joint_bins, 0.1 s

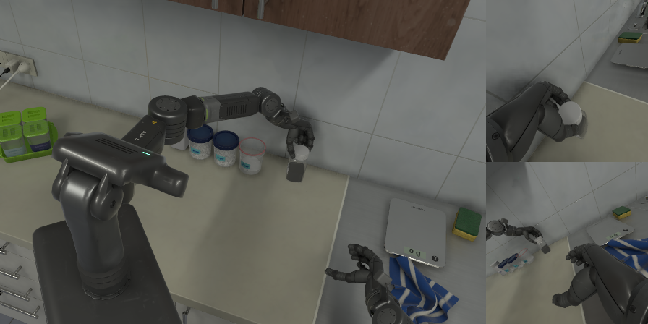R joints 48 25 -49 81 -85 42 -155, 528 39 136, -30 85 -42, 94 34 0, 80, tips 15 -1 124, 21 94 125, 4 94 125, -12 95 122, -27 92 108. L joints 83 49 -90 47 104 -43 7, 659 438 113, 7 -31 -95, -98 -18 -1, 43, tips 15 -14 124, 21 -73 126, 4 -72 125, -13 -62 120, -27 -68 109. Torso joints 336. Camera -18 -394 1030, 36 64 -68, 90 -44 7

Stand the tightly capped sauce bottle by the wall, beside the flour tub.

128 128 128 128 128 128 128 213 128 128 128 128 128 128 128 128 128 128 128 128 128 128 128 128 128 128 128 128 128 128 113 128 132 128 128 125 128 128 126 128 128 127 128 128 127 128 128
